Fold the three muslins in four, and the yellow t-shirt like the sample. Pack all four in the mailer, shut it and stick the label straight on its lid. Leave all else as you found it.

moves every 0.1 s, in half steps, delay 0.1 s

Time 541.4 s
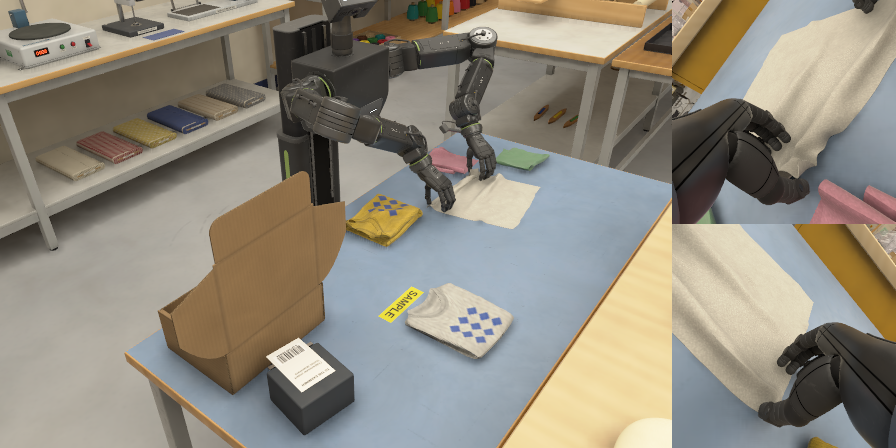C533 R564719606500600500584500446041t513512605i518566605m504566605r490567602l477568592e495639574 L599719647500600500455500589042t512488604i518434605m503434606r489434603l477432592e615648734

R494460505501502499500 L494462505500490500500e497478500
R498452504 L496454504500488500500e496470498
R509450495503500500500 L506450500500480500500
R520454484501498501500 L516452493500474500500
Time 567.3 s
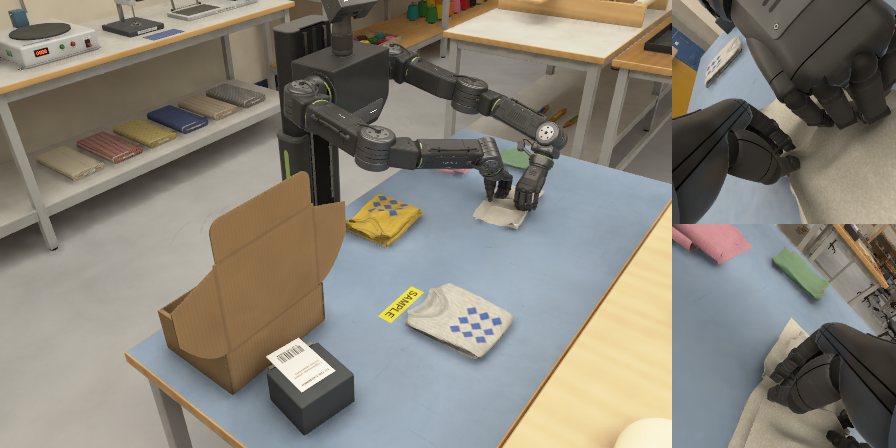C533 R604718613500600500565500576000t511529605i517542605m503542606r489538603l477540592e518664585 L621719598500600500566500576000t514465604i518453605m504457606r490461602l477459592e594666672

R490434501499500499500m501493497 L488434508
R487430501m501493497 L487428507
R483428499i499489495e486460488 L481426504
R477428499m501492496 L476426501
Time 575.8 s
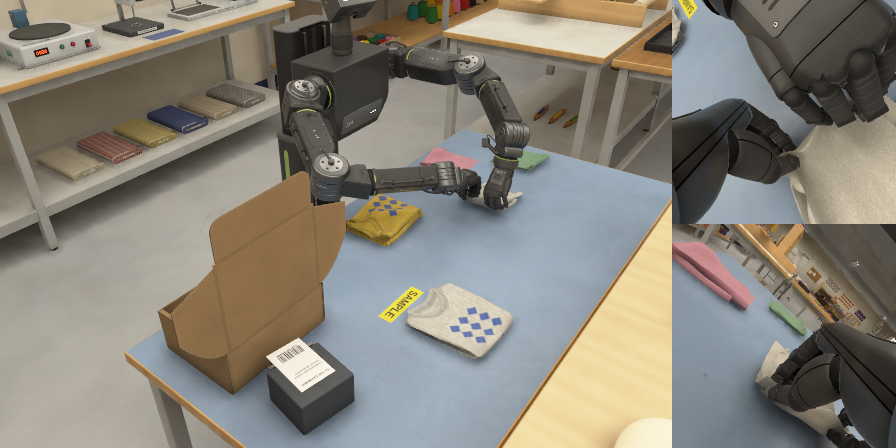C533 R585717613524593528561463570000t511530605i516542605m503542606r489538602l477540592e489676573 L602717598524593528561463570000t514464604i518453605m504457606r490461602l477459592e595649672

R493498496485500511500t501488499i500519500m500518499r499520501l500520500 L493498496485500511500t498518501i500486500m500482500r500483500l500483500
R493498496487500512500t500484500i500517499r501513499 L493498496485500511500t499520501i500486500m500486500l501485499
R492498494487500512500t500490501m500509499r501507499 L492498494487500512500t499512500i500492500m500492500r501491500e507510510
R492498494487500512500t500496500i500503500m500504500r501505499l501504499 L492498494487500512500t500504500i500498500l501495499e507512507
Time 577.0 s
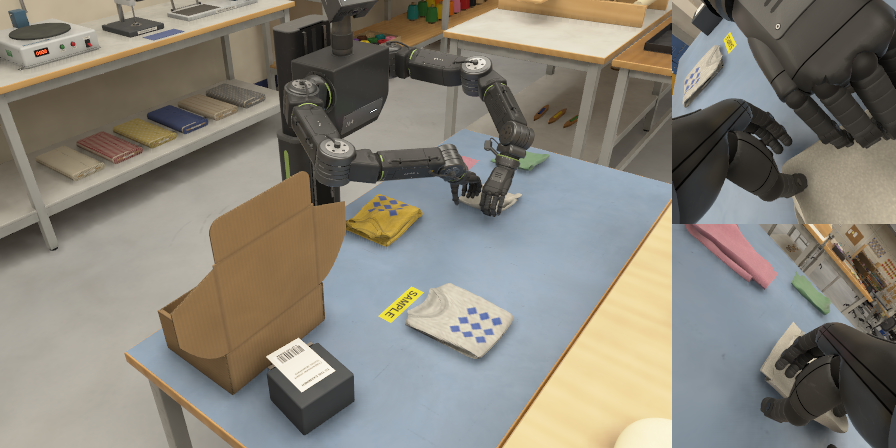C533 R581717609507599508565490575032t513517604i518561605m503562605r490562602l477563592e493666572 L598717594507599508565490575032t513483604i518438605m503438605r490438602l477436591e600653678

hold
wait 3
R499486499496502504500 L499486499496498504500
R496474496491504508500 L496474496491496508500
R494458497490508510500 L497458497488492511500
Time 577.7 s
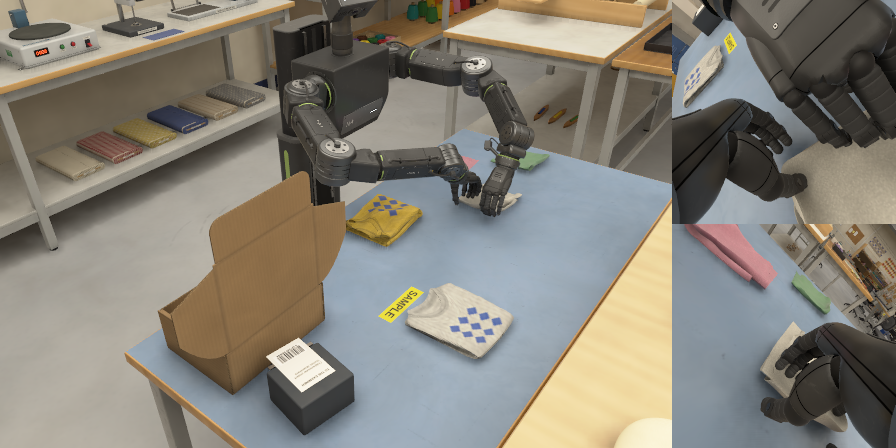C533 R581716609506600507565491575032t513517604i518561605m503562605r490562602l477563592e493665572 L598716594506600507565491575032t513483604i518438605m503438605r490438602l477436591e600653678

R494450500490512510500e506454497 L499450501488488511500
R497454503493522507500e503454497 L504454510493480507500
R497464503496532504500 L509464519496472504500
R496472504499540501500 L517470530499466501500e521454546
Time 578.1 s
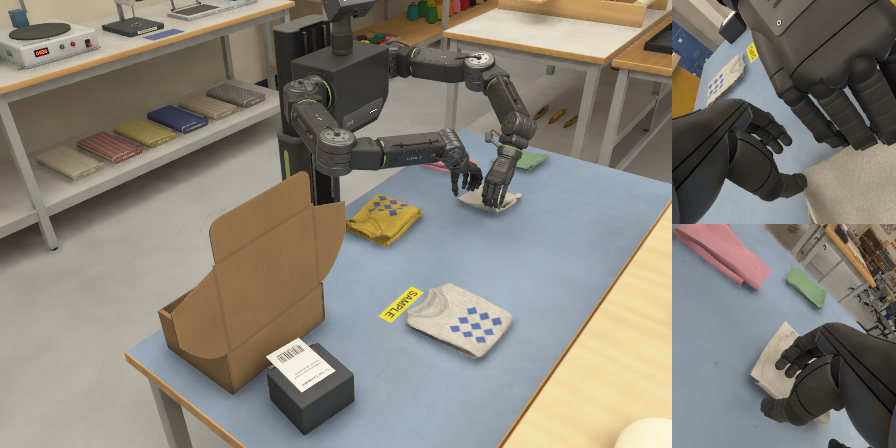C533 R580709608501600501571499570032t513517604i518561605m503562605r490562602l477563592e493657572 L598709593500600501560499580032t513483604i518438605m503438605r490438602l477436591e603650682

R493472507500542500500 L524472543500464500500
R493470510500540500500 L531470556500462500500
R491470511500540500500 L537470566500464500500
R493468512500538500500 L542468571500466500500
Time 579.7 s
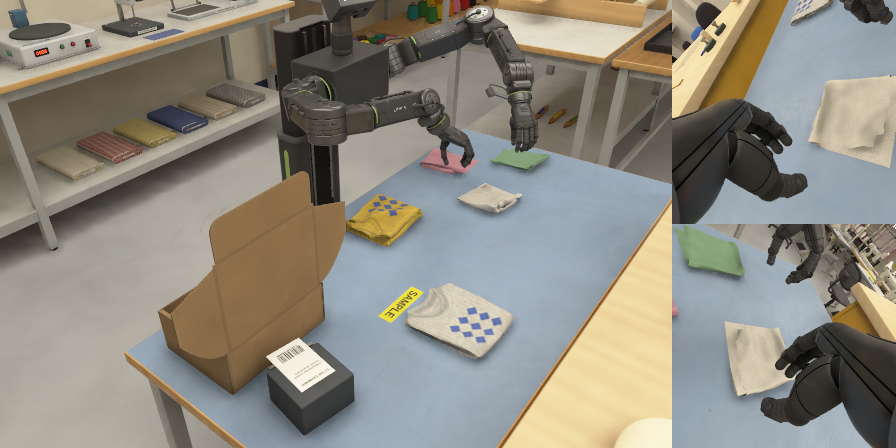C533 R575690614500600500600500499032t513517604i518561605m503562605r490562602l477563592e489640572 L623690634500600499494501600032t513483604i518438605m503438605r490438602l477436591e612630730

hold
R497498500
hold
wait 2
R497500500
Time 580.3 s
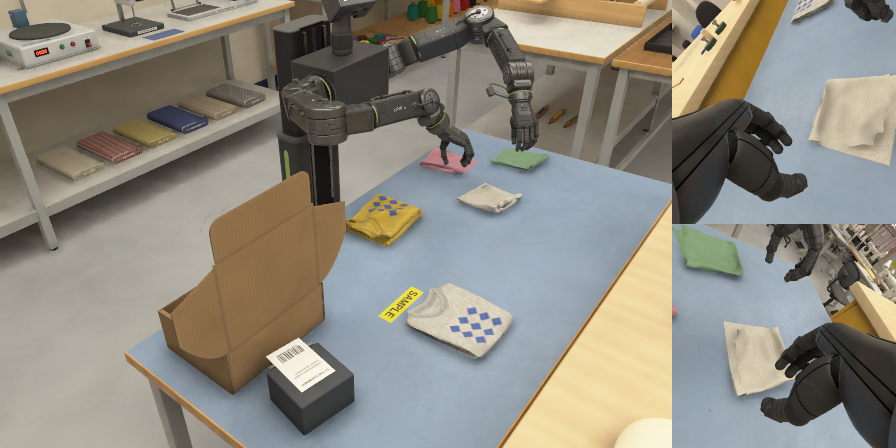C533 R575690613500600500600500498032t513517604i518561605m503562605r490562602l477563592e489640572 L623690635500600500494500600032t513483604i518438605m503438605r490438602l477436591e612630730

hold
hold
R496498501
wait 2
B498503500
B491512500
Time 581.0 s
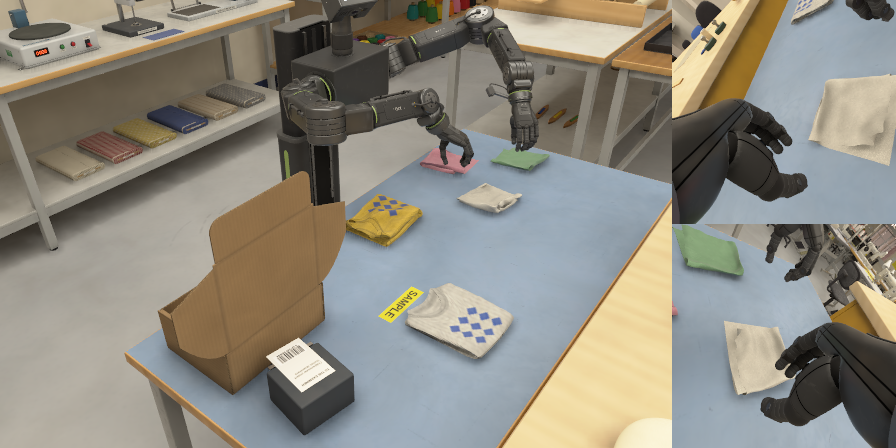C533 R575690613500600500600500498032t513517604i518561605m503562605r490562602l477563592e489640572 L623690635500600500494500600032t513483604i518438605m503438605r490438602l477436591e612630730

L497498503 B482524500
R500496511 B474534499
B469542499
L500498506500498500500 B466545499
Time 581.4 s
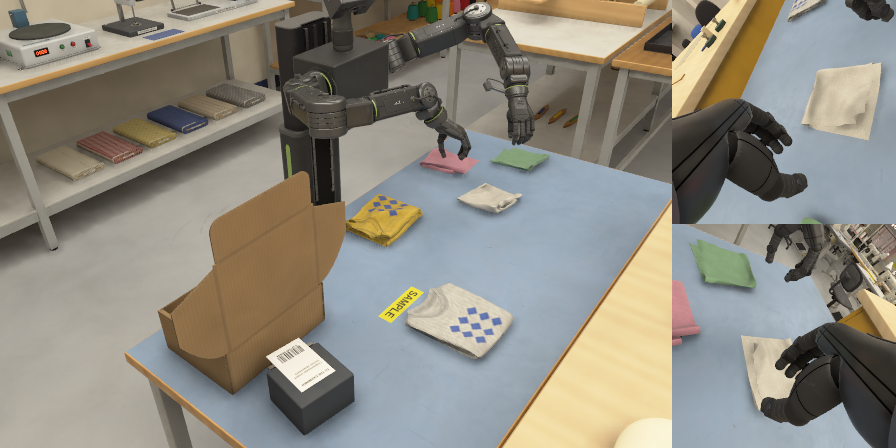C533 R576690628500600500600500498032t513517604i518561605m503562605r490562602l477563592e489640583 L624690649500600500494500600032t513483604i518438605m503438605r490438602l477436591e613630742

L500500500 B467543499
B472538500
B479529500
B487517500
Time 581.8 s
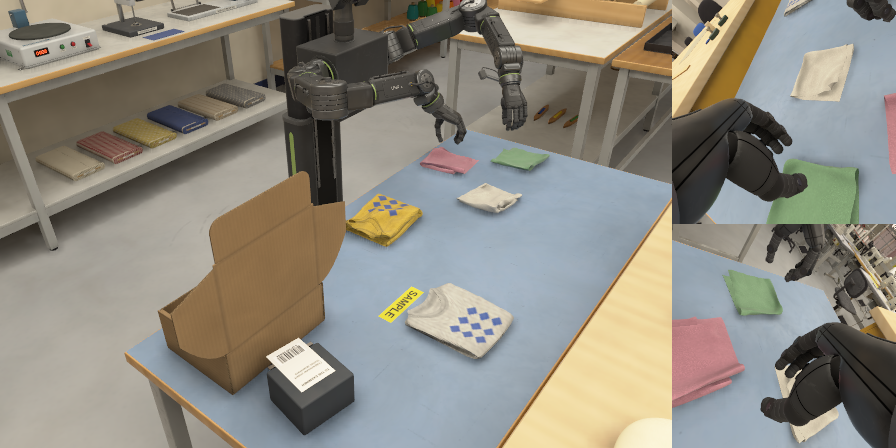C533 R577690651500600500600500498032t513517604i518561605m503562605r490562602l477563592e491640606 L626690672500600500493500600032t513483604i518438605m503438605r490438602l477436591e614630764

hold
hold
hold
hold
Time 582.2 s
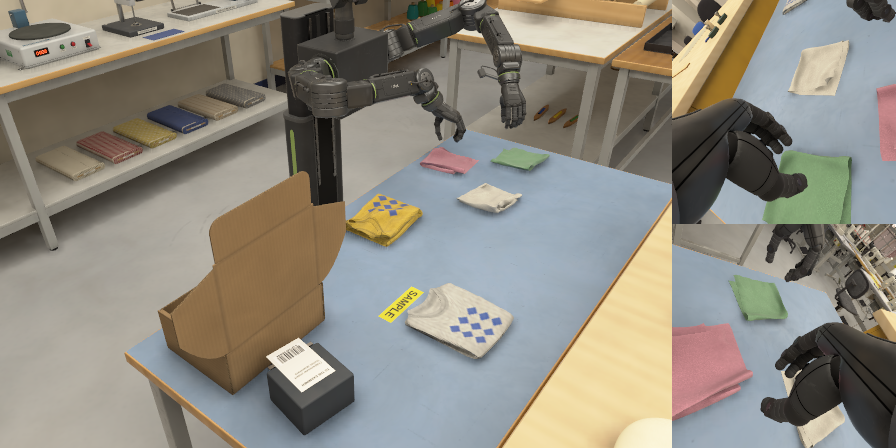C533 R577690653500600501600500498032t513517604i518561605m503562605r490562602l477563592e491640612 L626690673500600500493500600032t513483604i518438605m503438605r490438602l477436591e615630769

hold
hold
hold
hold
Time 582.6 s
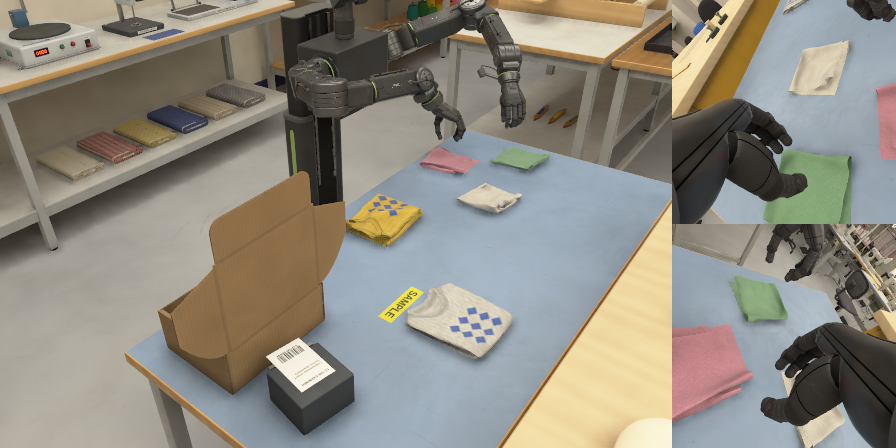C533 R577690653500600500600500498032t513517604i518561605m503562605r490562602l477563592e491640612 L626690674500600500493500600032t513483604i518438605m503438605r490438602l477436591e615630769

R493500496500502500500t500499500i500501500m500501500r500501500l500502500 L487502495500506500500t500501500i500499500m500499500r500498500l500499500
R486500491500504500500 L473504492500512500500
R476500484500506500500r500501500 L458508484500518500500
R471500478500508500500 L447510478500524500500
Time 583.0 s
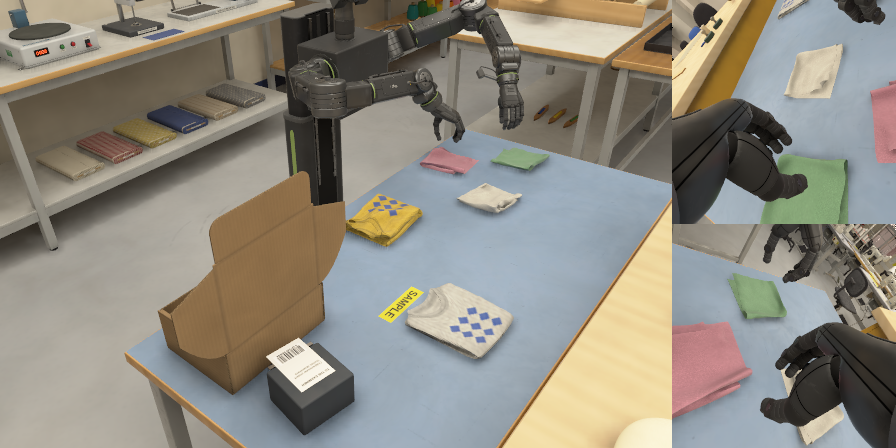C533 R576690652500600500600500496033t513516604i518562605m503562605r490563602l477565592e490640611 L623691673500600500498500600033t513483604i518438605m503438605r490437603l477435591e615630769

R468502472500512500500 L440514474500530500500
R466502469500514500500 L434518471500534500500
R463504469500514500500 L432520471500536500500e504516461
R463502469500512500500 L434520471499538499500e503516456
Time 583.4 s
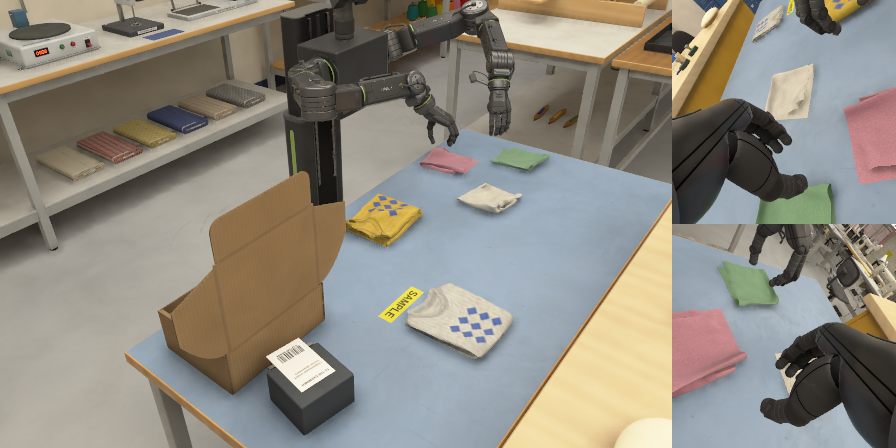C533 R571691647500600500599500489034t513516604i518562605m503563605r490563602l477565592e484641610 L612694668500600501516499599034t513484604i518437605m503438605r490437603l477435591e616632764

R464502471500512500500 L437520471499536501500
R464500471500514500500 L440522471499536501500
R466502469499516501500 L442526470499532501500
R466502469499516501500 L439528467500530500500
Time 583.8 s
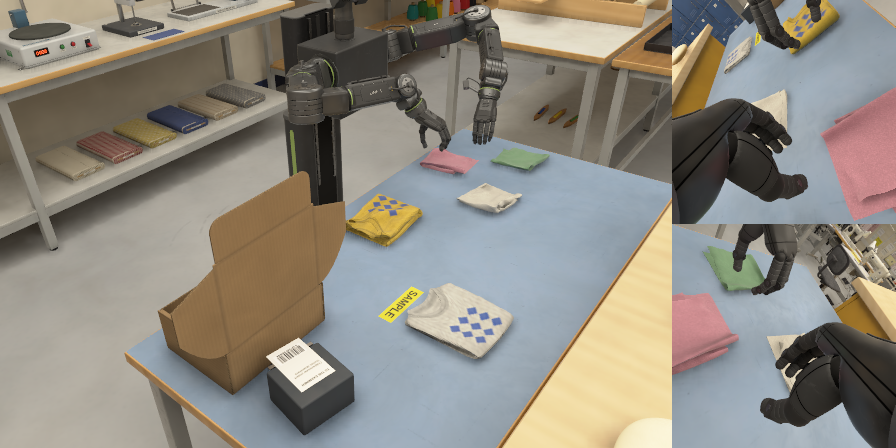C533 R564691641501600500598499481034t513516604i518562605m503563605r490563602l477565592e475642609 L601698663500600500538500592034t513484604i518437605m503438605r490437603l477435591e616636756

R466500469499516501500 L437532465500530500500
R466498469500516500500 L439534467500530500500e492528442
R463498463500516500500e456502503 L451542472499528501500e492532447
R460500460500516500500e456504506 L465548480499526501500
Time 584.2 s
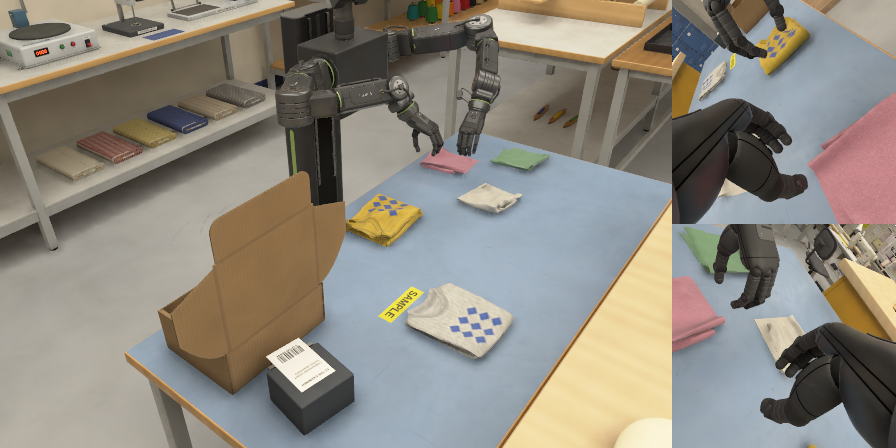C533 R558691635501600500596499471034t513516604i518562605m503563605r490563602l477565592e468644609 L591704656500600501555499583034t513484604i518437605m503437605r490437603l477435591e615641747

R460500460501518501500e456504506 L479556489
R463498463501518501500 L490558495
R470498471499516501500 L497552500499502499500
R478498479499512501500 L499540501
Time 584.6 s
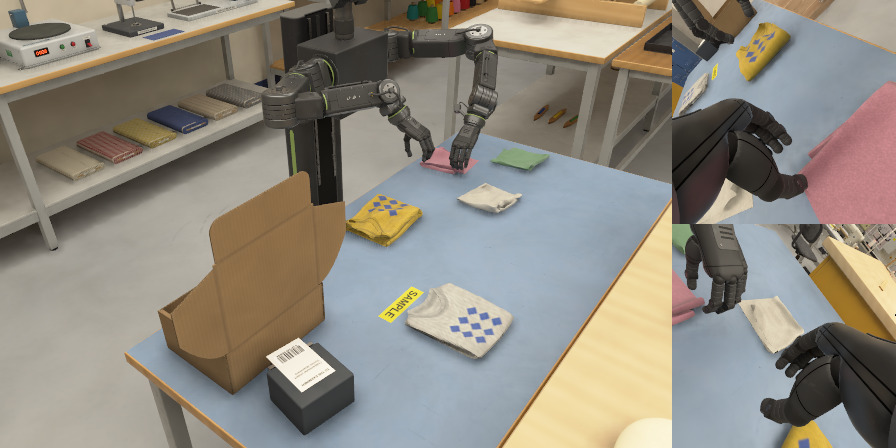C533 R551692628500600501592500461034t513516604i518562605m503563605r490563602l477565592e459644610 L587714654500600501563500578034t513484604i518437605m503438605r490437603l477435591e614647740

R488500490499508501500 L500524503
R496498496500504500500 L500510503
hold
R500498503
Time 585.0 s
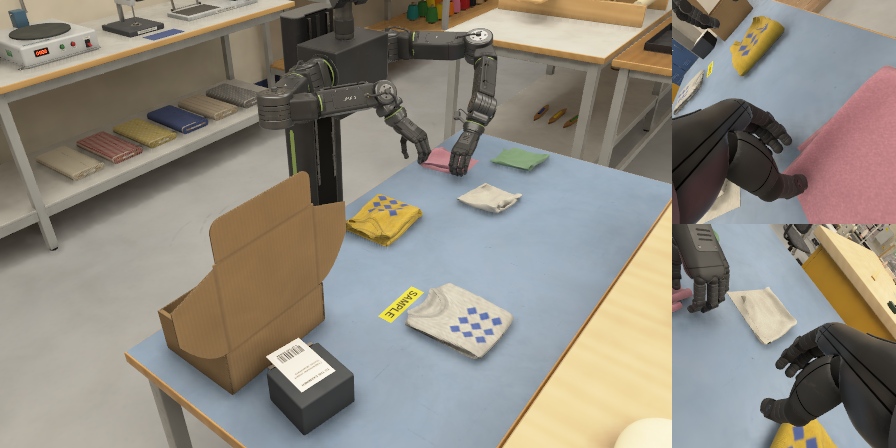C533 R549692625500600501590500456034t513516604i518562605m503563605r490563602l477565592e456645610 L587718654500600500563500578034t513484604i518437605m503437605r490437603l477435591e614650740

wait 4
R503500503 L500498503
hold
hold
R500498503
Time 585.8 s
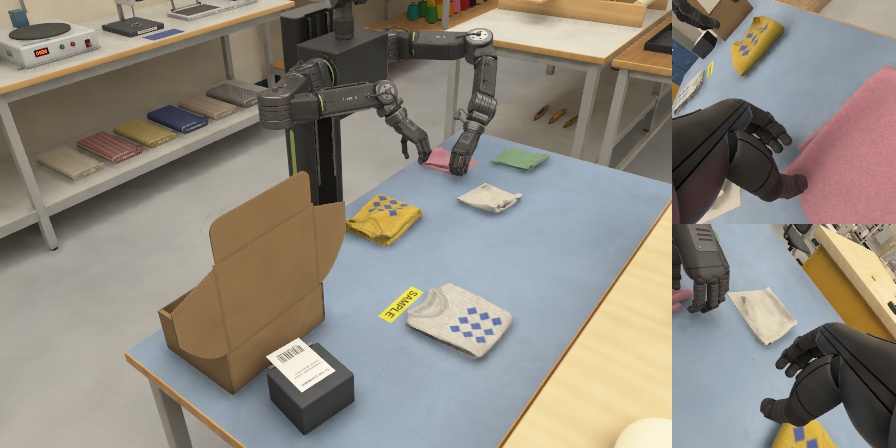C533 R549692626500600500590500456034t513516604i518562605m503563605r490563602l477565592e457645610 L587718654500600500563500578034t513484604i518437605m503438605r490437603l477435591e614650740

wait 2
L500500503
L500504503
L500506503
L500506503
L499506501
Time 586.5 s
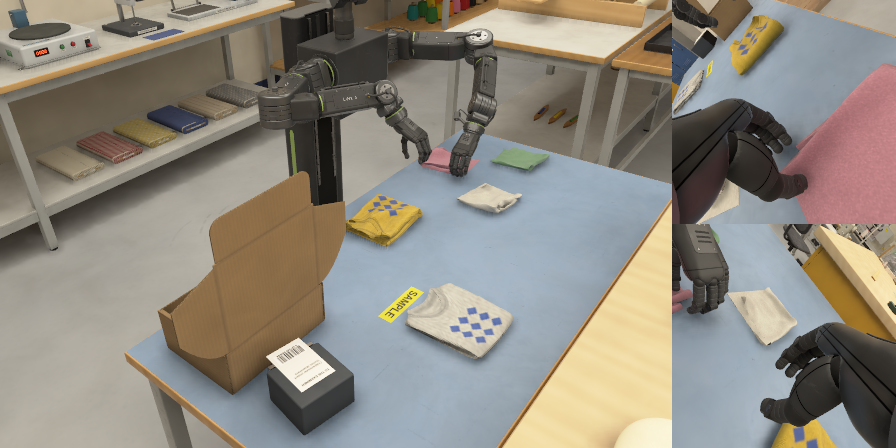C533 R550692626500600500590500456034t513516604i518562605m503563605r490563602l477565592e457645610 L587719654500600500563500578034t513484604i518437605m503437605r490437603l477435591e615651740

L499506501
L499506501
L500506503
L500508503
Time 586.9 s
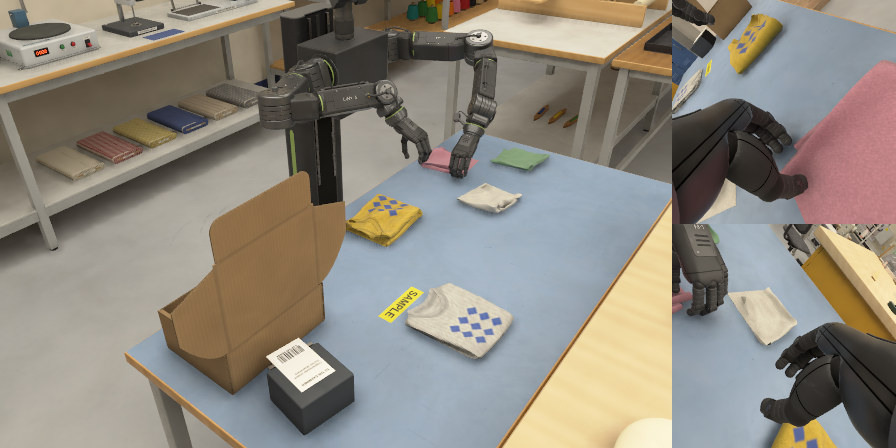C533 R550692626500600500590500456034t513516604i518562605m503563605r490563602l477565592e457645610 L587720654500600500563500578034t513484604i518437605m503437605r490437603l477435591e614651739

hold
L500506503
hold
Lt500501500
Lm500499500
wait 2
Lt500496500i500504500m500505500r500506500l500506500
L501504504
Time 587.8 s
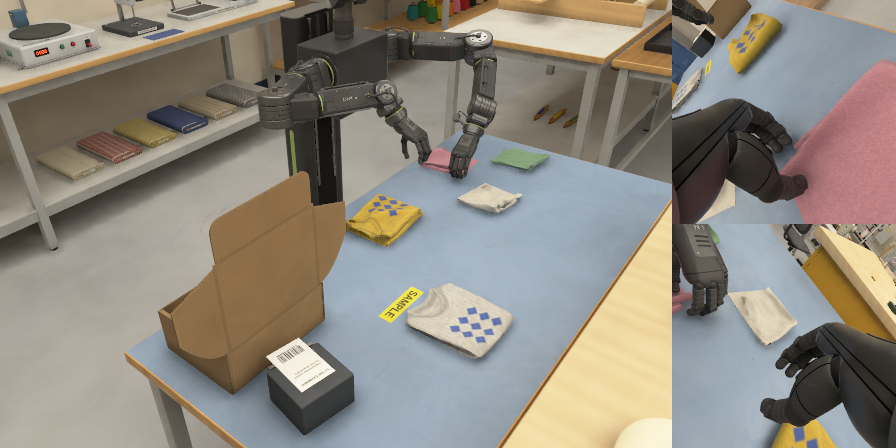C533 R549692626500600500590500456034t513516604i518562605m503563605r490563602l477565592e457645610 L587720654501600500563499578034t513484604i518437605m503437605r490437603l477435591e614651739

L503504506500500500500i500504500m500505500r500506500l500506500
L504504507t500496500i500504500m500505500r500506500l500505500
Lt500496500i500504500m500505500r500506500l500505500
L504504507i500504500m500505500r500506500l500505500
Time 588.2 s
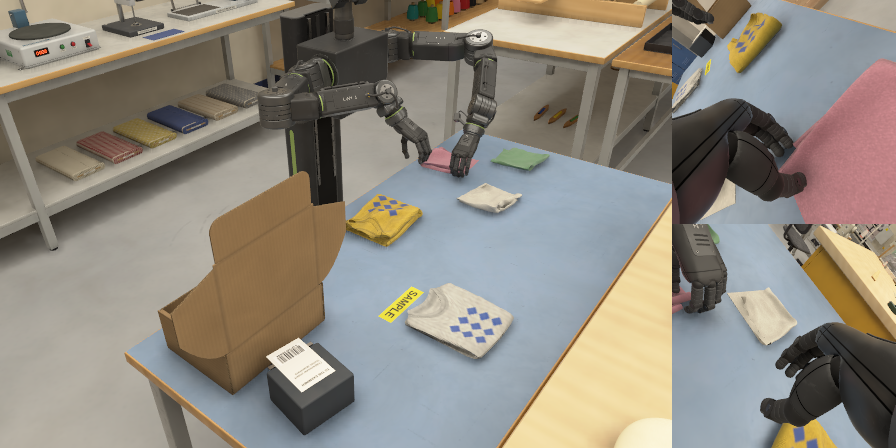C533 R550692626500600500590500456034t513516604i518562605m503563605r490563602l477565592e457645610 L588720654501600501563499578026t513481604i518442605m503443605r490444603l477443592e615651740

Lt500496500i500504500m500505500r500506500l500505500
L503504509i500504500m500505500r500506500l500505500
Lt500496500i500504500m500505500r500506499l500505500
Lt500496500i500505500m500505500r500506499l500505500
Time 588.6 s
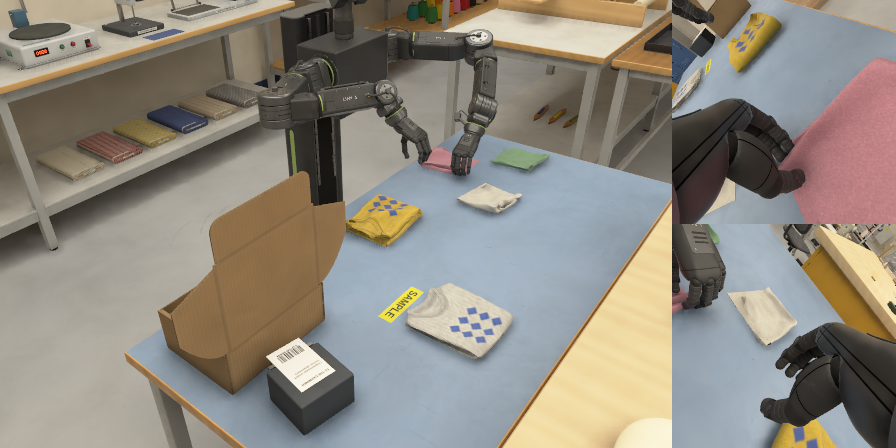C533 R550692626500600500590500456034t513516604i518562605m503563605r490563602l477565592e457645610 L588720655501600500563499578018t513478604i518446605m503449605r490451603l476448592e615651741

Lt500496500i500505500m500505500r500506500l500505500
L500506503t500496500i500505500m500505500l501505500
Lt500495500i500505500m500506500r500505500l501505500
Lt500494500i500505500m500506500l500505500
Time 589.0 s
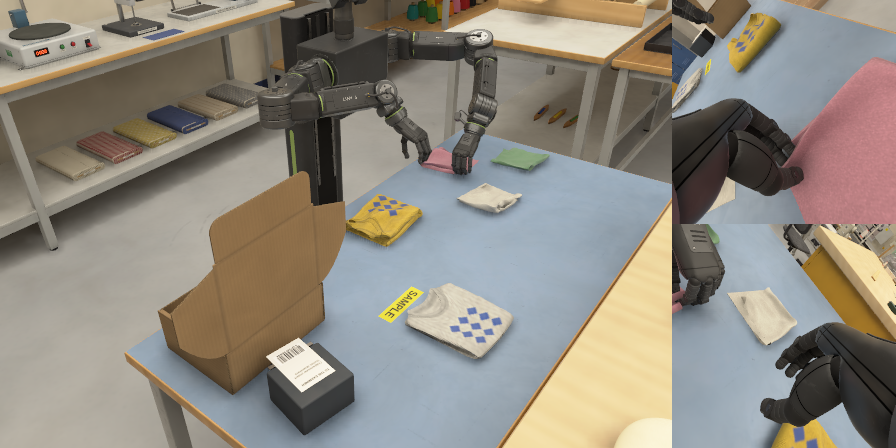C533 R550692626500600500590500456034t513516604i518562605m503563605r490563602l477565592e457645610 L588720655501600500563499578010t513476604i518452605m503454606r490458602l476455592e615651741

L500504503t500493500i500506500m500506500l500503500
Lt500498500i500506499m500505499
L501506504t500495499i500503499m501503499
Lt501486496i499505498m501505497
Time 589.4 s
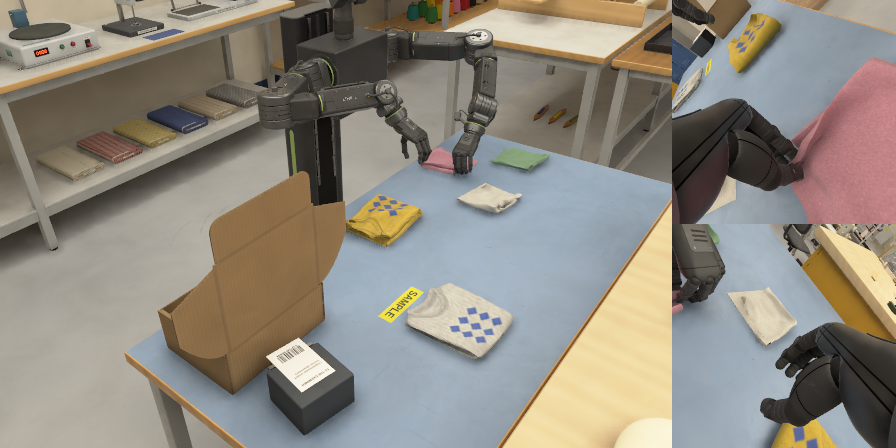C533 R549692626500600500590500456034t513516604i518562605m503563605r490563602l477565592e457645610 L588720655501600500563499578003t513475606i518458605m503459607r490462602l477460592e615651741

Lt502478493i499508496m501507496
Lt502474491i499511496m501508496
L500504503
Lt501478491
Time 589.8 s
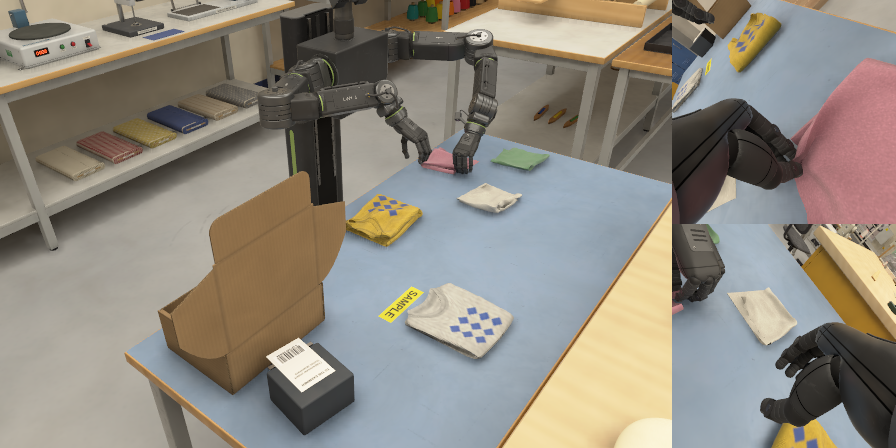C533 R550692626500600500590500456034t513516604i518562605m503563605r490563602l477565592e457645610 L589720655501600500563499578000t514471605i519459605m503460606r490462602l477460592e615651741

Lt501477491
Lm500508496
hold
hold
hold
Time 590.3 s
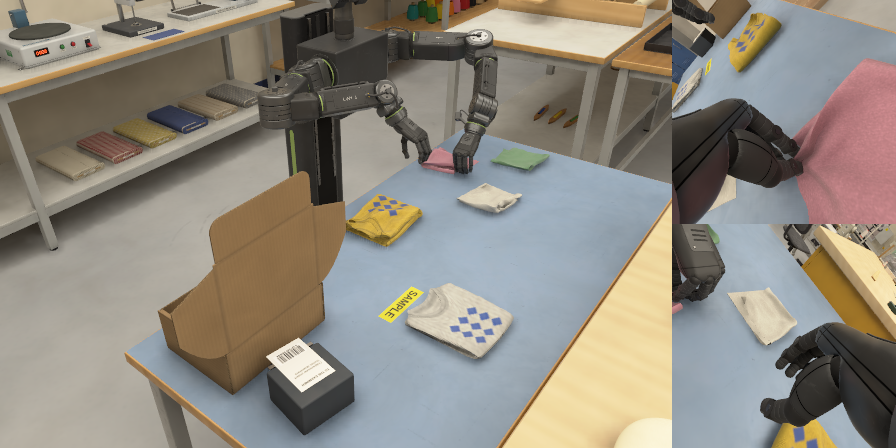C533 R550692626500600500590500456034t513516604i518562605m503563605r490563602l477565592e457645610 L589720655501600500563499578000t515470605i522460605m502461606r490462602l477460592e615651741

L498488504500496500500
L496476507500492500500
L494456511500488500500
L492442515499486501500t501478491
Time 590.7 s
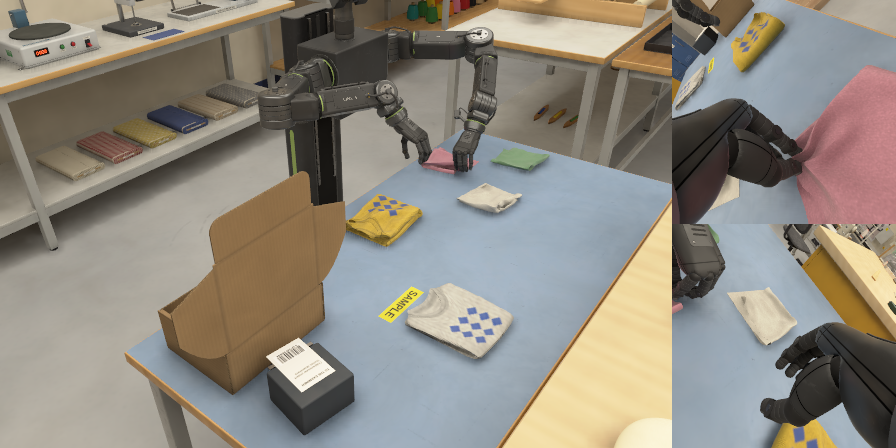C533 R550692625500600501590500456034t513516604i518562605m503563605r490563602l477565592e457645610 L588717656501600501560499580000t514469605i522460605m502461606r490462602l477460592e615650742

L495428518499484501500e501446527
L497422520499482501500
L495426521501476501500
L495436521501470501500
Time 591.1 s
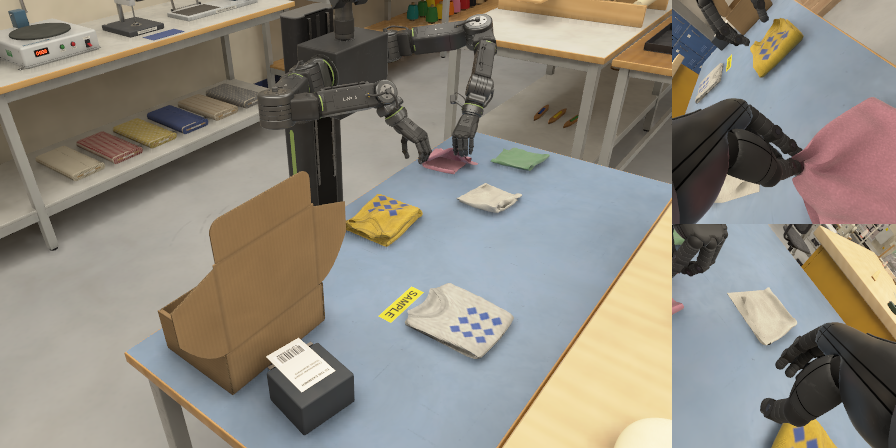C533 R550692626500600500590500456034t513516604i518562605m503563605r490563602l477565592e457645610 L587705659500600500552500586000t513469605i522460605m502461606r490462602l477460592e615641747

L495438521500464500500
L496436523500462500500e481426526
L498432527500462500500e476424530
L499430528500462500500e473428533
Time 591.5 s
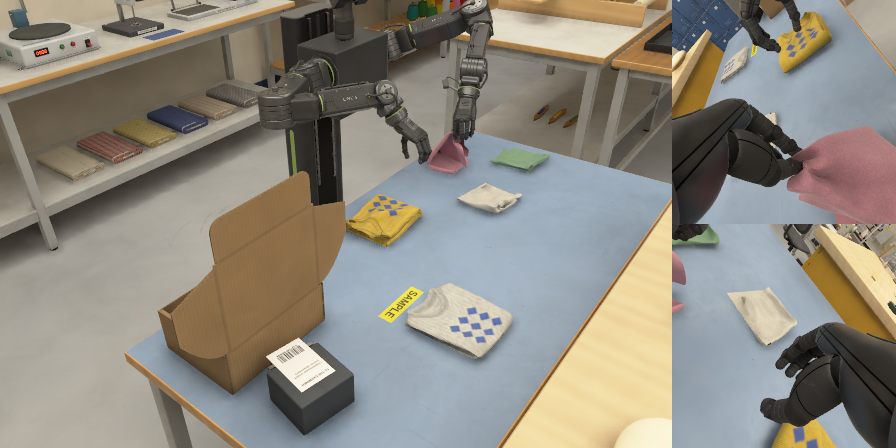C533 R550692626500600501590500456034t513516604i518562605m503563605r490563602l477565592e457645610 L587693662500600500532500595000t513469605i522460605m502461606r490462602l477460592e613628752

L499430528500462500500e472434534
L502430528500462500500e471440533
L503432527500462500500e471446533
L508434526501462499500e471450530
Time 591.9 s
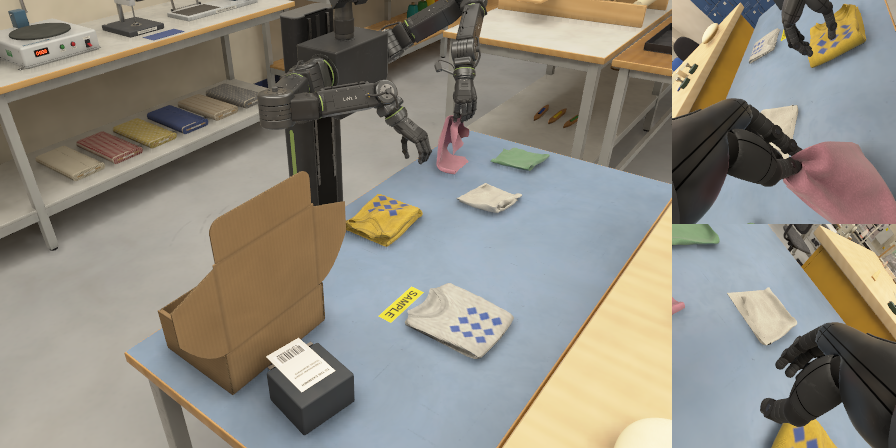C533 R550692626500600501590500456034t513516604i518562605m503563605r490563602l477565592e457645610 L587681667500600500508500600000t513468605i522460605m502461606r490462602l477460592e608615759

L509436522501462501500e469456526
L512440519500464500500
L514444517500464500500
L515444519501462499500e480474516
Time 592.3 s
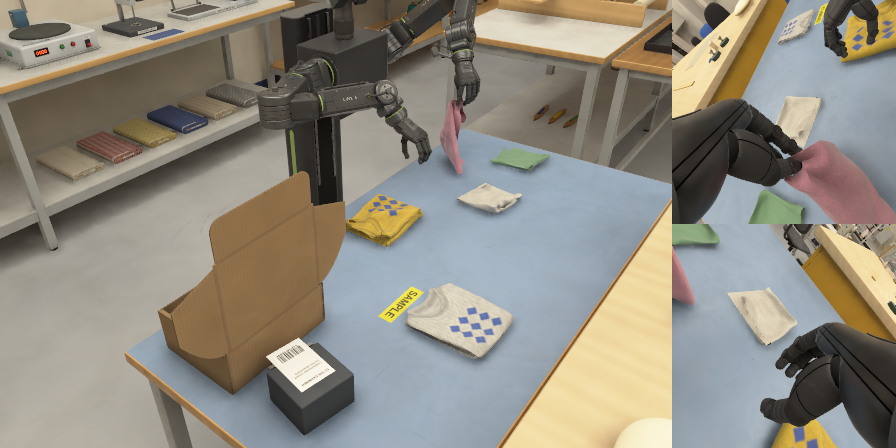C533 R550692626500600500590500456034t513516604i518562605m503563605r490563602l477565592e457645610 L589670671500600500485500599000t513468605i522460605m502461606r490462602l477460592e603607765

L516446518501462499500e487484515
L518446516500462500500
L519448515500462500500
L521450516500462500500e484484507
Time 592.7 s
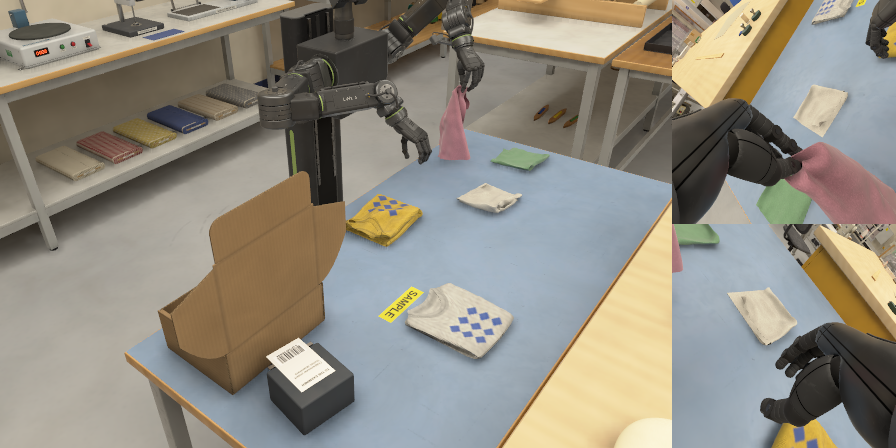C533 R550692626500600500590500456034t513516604i518562605m503563605r490563602l477565592e457645610 L592660674500600500462500592000t513468605i522460605m502461606r490462602l477460592e599603768

L521454513501466499500e493492501
L519458512501468499500e494494500
L520468509501474499500e492492497
L514474506500480500500
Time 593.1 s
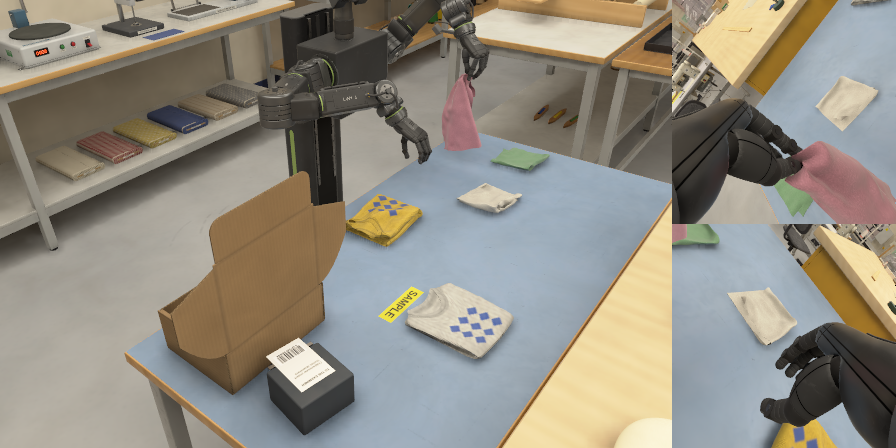C533 R550692626500600500590500456034t513516604i518562605m503563605r490563602l477565592e457645610 L596652676500600500443499582000t513468605i522460605m502461606r490462602l477460592e597601770

L508484506500488500500
hold
L500498503
hold
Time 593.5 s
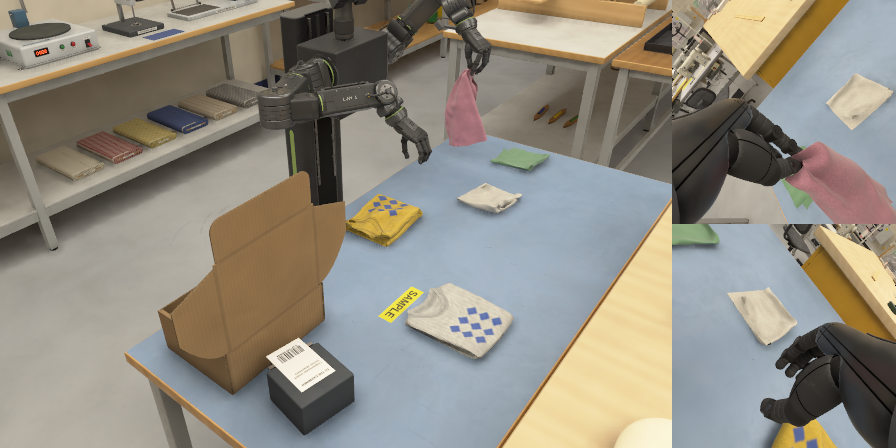C533 R550692626500600500590500456034t513516604i518562605m503563605r490563602l477565592e457645610 L598649676500600501437499578000t513467605i522460605m502461606r490462602l477460592e596600770

hold
hold
hold
hold
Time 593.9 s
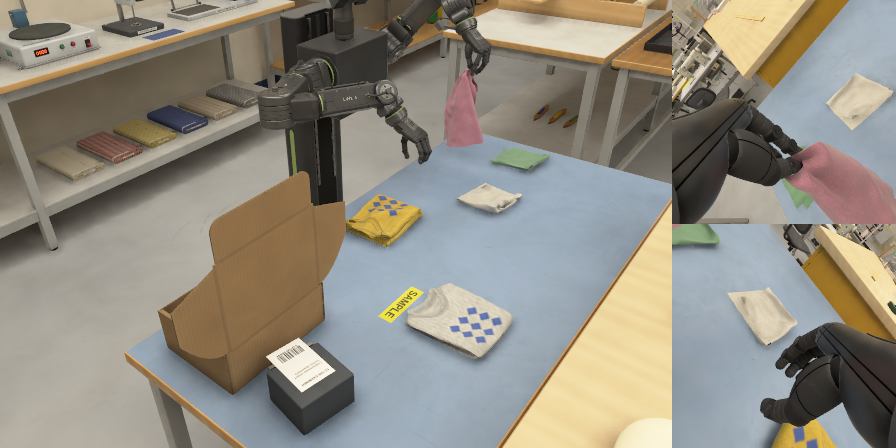C533 R550692626500600500590500456034t513516604i518562605m503563605r490563602l477565592e457645610 L598649676500600501437499578000t513467605i522460605m502461606r490462602l477460592e596600769

hold
hold
hold
hold
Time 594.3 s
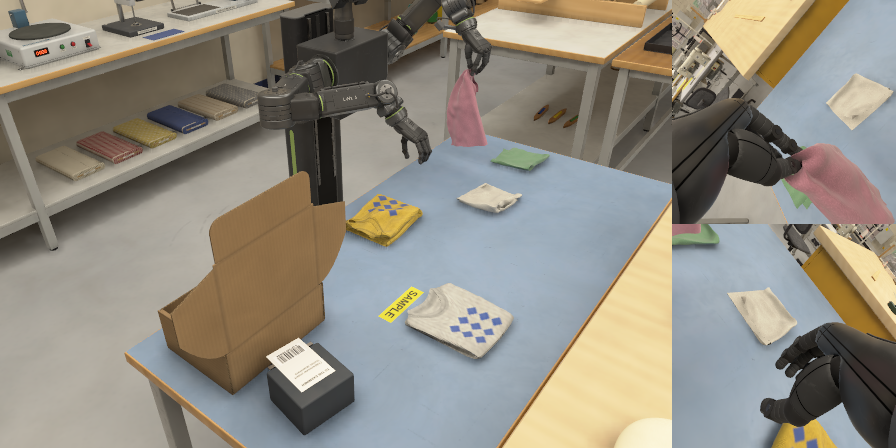C533 R550692626500600500590500456034t513516604i518562605m503563605r490563602l477565592e457645610 L598649676500600501437499578000t513467605i522460605m502461606r490462602l477460592e596600769

hold
hold
hold
hold
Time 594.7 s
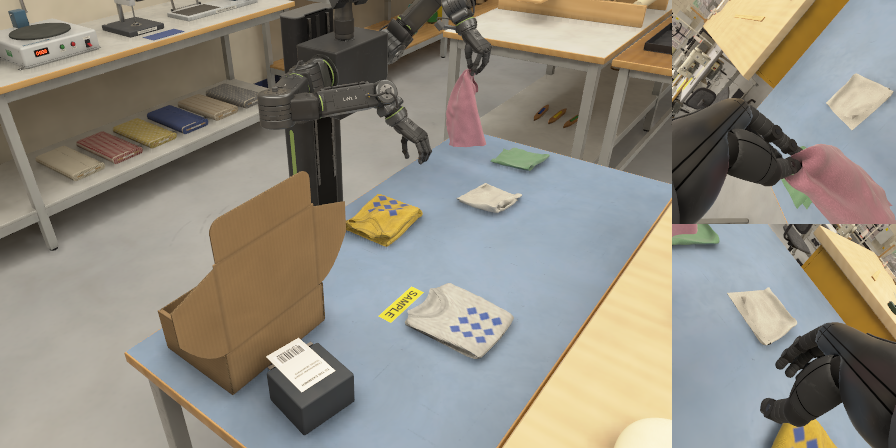C533 R550692626500600500590500456034t513516604i518562605m503563605r490563602l477565592e457645610 L598649676500600501437499578000t513467605i522460605m502461606r490462602l477460592e596600769

hold
hold
hold
hold
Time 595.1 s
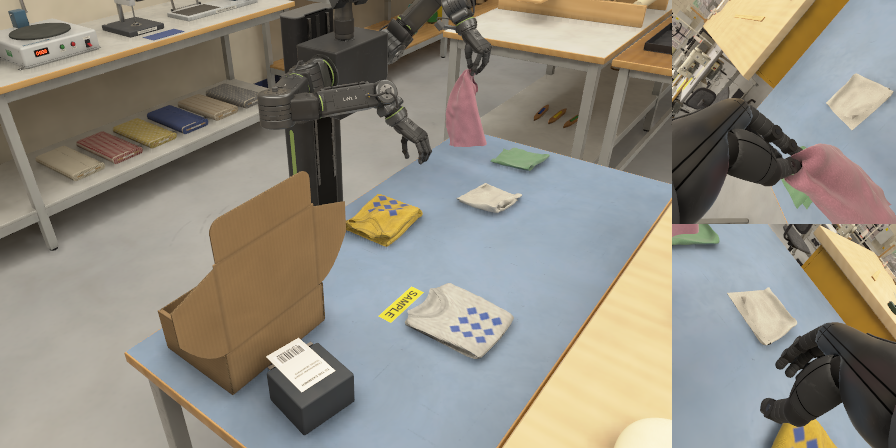C533 R550692626500600500590500456034t513516604i518562605m503563605r490563602l477565592e457645610 L598649676500600501437499578000t513467605i522460605m502461606r490462602l477460592e596600769

hold
hold
hold
hold
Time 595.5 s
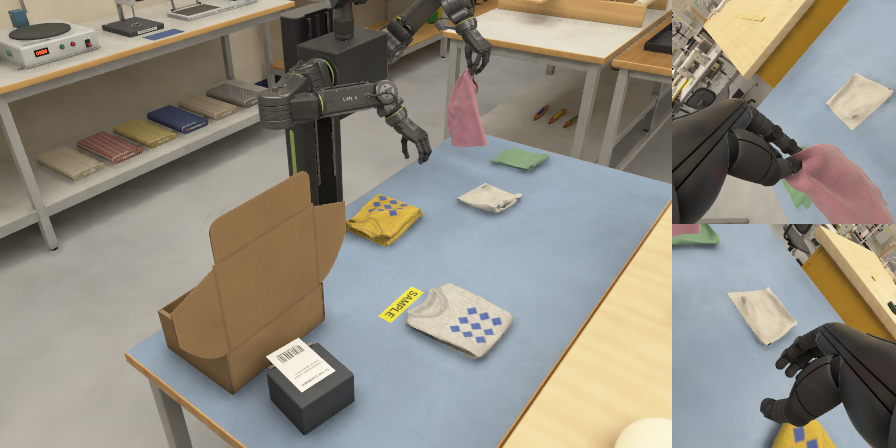C533 R550692626500600500590500456034t513516604i518562605m503563605r490563602l477565592e457645610 L598649676500600501437499578000t513467605i522460605m502461606r490462602l477460592e596600769

hold
hold
hold
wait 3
R503500506499494499500
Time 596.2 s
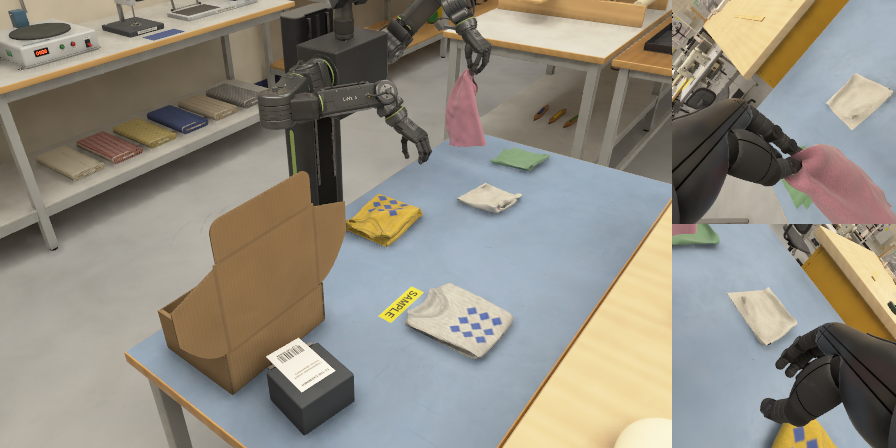C533 R550692626500600500590500456034t513516604i518562605m503563605r490563602l477565592e457645610 L598649676500600501437499578000t513467605i522460605m502461606r490462602l477460592e596600769

R507500507500488497500
R511502512500480494500
R515502513502474493500
R519504515500468492500
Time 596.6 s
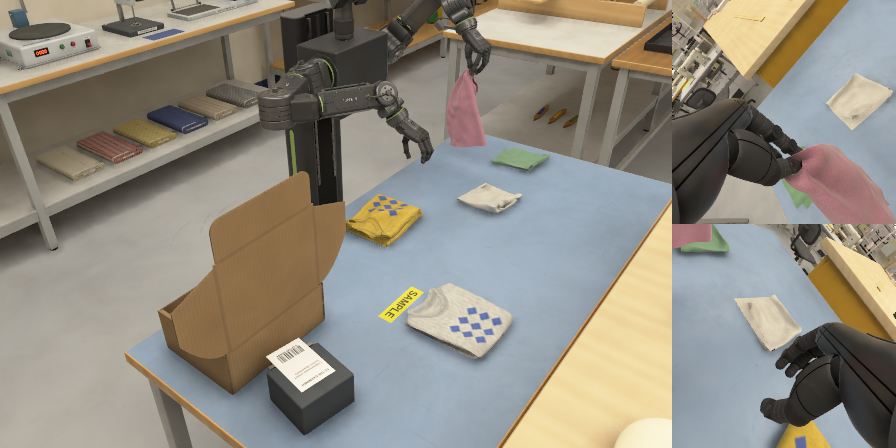C533 R551692627502600500593499462034t513516604i518562605m503563605r490563602l477565592e457646610 L598649676500600501437499578000t513467605i522460605m502461606r490462602l477460592e596600769

R521504516500466492500
R522504518502464490500
R522504518502462490500
R524504516502462490500
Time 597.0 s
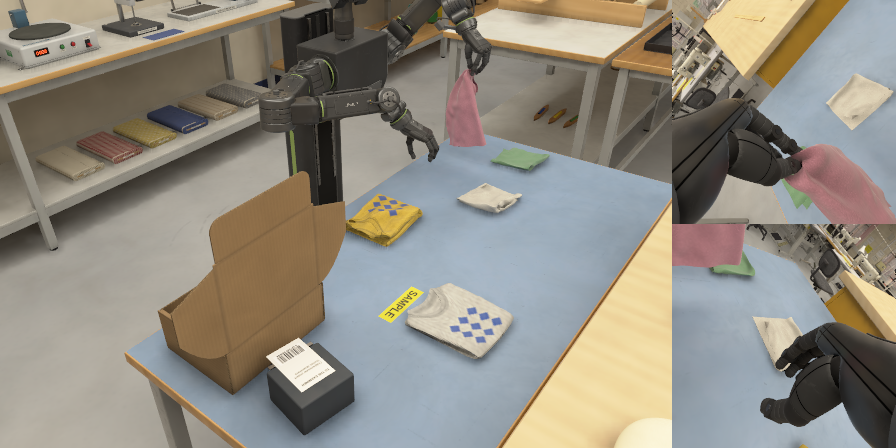C533 R555693630507600502599493485034t513516604i518562605m503563605r490563602l477565592e457647610 L598649676500600501437499578000t513467605i522460605m502461606r490462602l477460592e596600769

R524504516500462489500
R524504516500464489500
R523504519502464490500e519500496
R523504519502464490500
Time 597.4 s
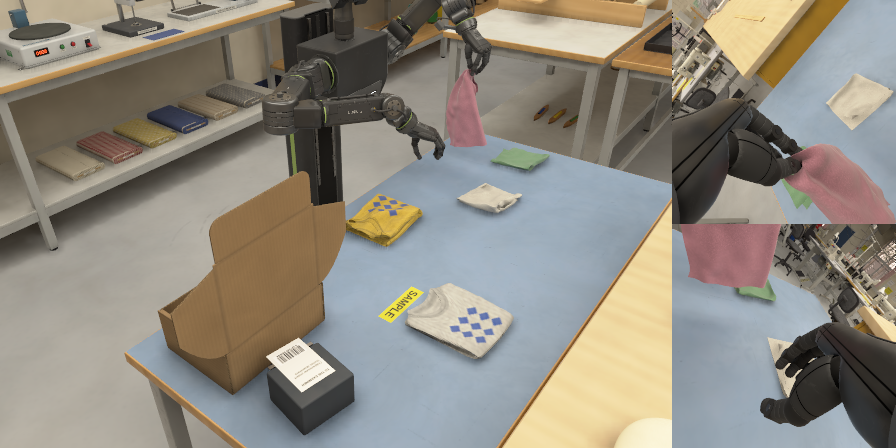C533 R560694632512599505599487509034t513516604i518562605m503563605r490563602l477565592e459649610 L598649676500600501437499578000t513467605i522460605m502461606r490462602l477460592e596600769

R524504516502462490500
R524504516502462490500
R522504518500462492500
R523504519499462490500
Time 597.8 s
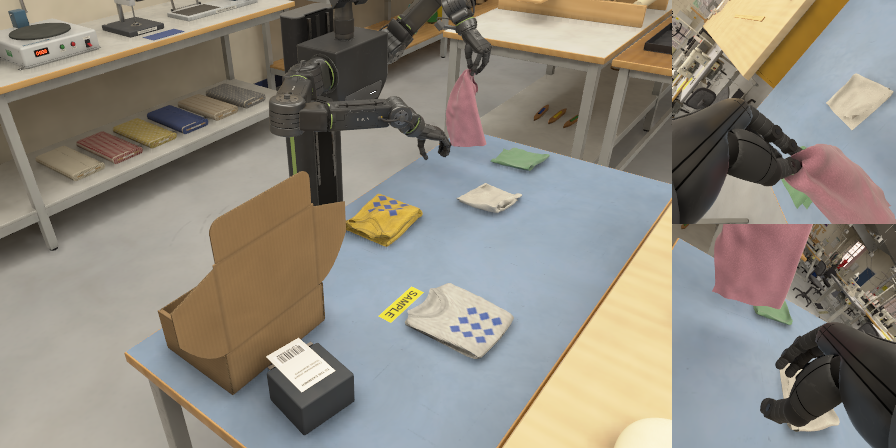C533 R564695635516598509594482529034t513516604i518562605m503563605r490563602l477565592e463649609 L598649676500600501437499578000t513467605i522460605m502461606r490462602l477460592e596600769

R523504519500464489500
R522504518502466490500
R519504515502468493500
R517504512500474494500
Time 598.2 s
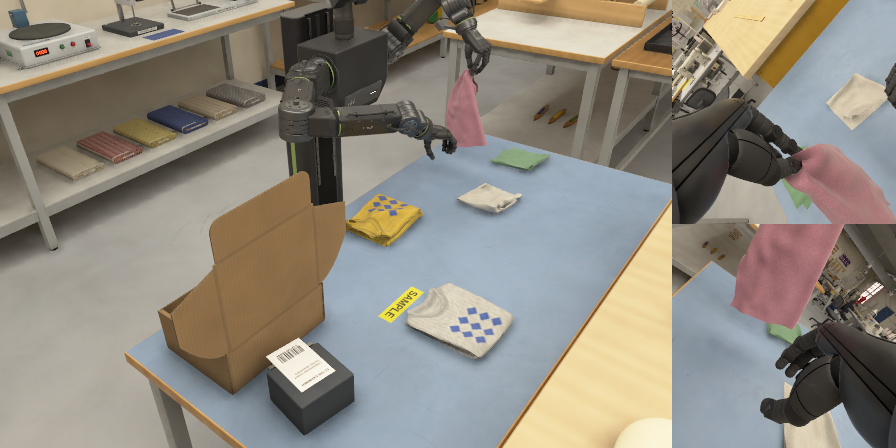C533 R569696638519597513584477549034t513516604i518562605m503563605r490563602l477565592e469653608 L598649676500600501437499578000t513467605i522460605m502461606r490462602l477460592e596600769

R512502510500480494500
hold
R501500504500494497500
hold
